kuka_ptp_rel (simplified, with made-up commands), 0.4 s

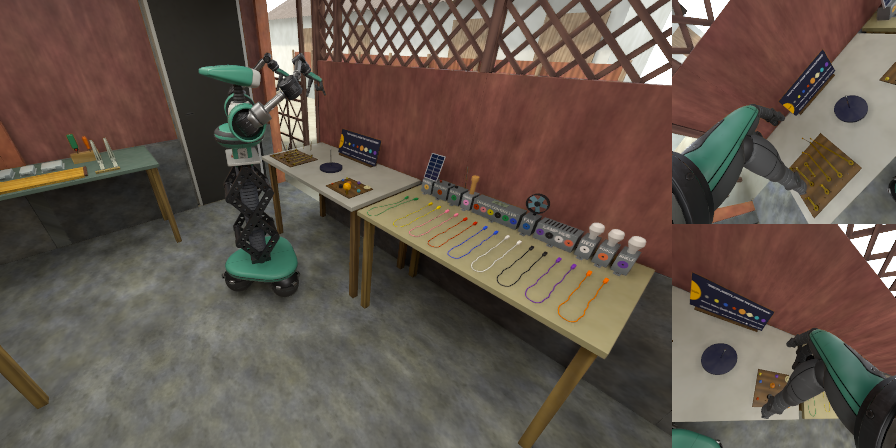R joints 125 7 -85 72 -95 93 -115, 488 75 1361, 0 0 -100, 100 0 0, 72, tips 15 -12 123, 16 105 124, 6 44 74, -10 40 67, -21 39 60. L joints 17 97 30 108 98 -96 21, 364 406 1361, 0 0 -100, -100 0 0, 96, tips 15 12 123, 24 -105 124, 6 -106 125, -10 -40 66, -22 -39 60. Torso joints 360. Base. Camera -100 -1897 1659, 29 80 -53, 94 -35 -1

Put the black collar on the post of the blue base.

R: PTP_REL {A1 0.12, A2 0.57, A3 0.13, A4 0.85, A5 0.07, A6 0.11, A7 0.33}
L: PTP_REL {A1 0.29, A2 -0.08, A3 0.17, A4 0.42, A5 0.03, A6 -0.33, A7 0.36}
SET_base({forward 62.1, left 60.8, turn_left 2.35})
